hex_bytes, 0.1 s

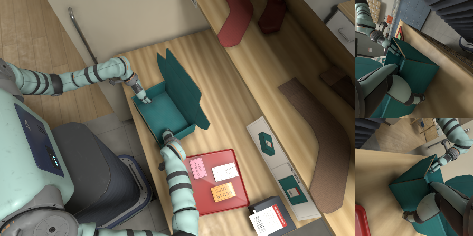R 2 884 278, 35 92 16, -51 5 86, 30, tips 13 18 105, 18 61 106, 4 60 105. L -129 882 487, 29 93 24, -54 -5 84, 30, tips 12 -18 105, 18 -60 105, 3 -61 105. Base. Camera 912, 2 92 40, 100 -2 0

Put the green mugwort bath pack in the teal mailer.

7B37F274F80580680D6068007B780080084A8008008458007BE8027608008008009CF80081F8068007E18067FF7E17FC800800800
